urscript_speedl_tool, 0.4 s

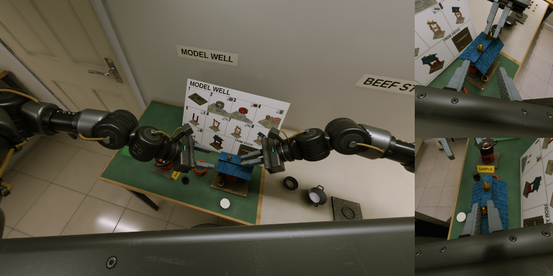R 133 530 261, -79 61 6, 8 0 100, 14. L 4 498 254, 79 60 10, 12 0 -99, 50. Base. Camera 708, 0 83 56, 100 0 0

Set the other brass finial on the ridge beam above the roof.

speedl(in_tool([0.000, 0.000, 0.000, 0.00, 0.00, -0.01]), a=5) # right
rq_move(191) # right
speedl(in_tool([0.000, 0.000, 0.000, 0.00, 0.00, 0.00]), a=5) # left
rq_move(140) # left
set_base([0.000, 0.000, 0.000])
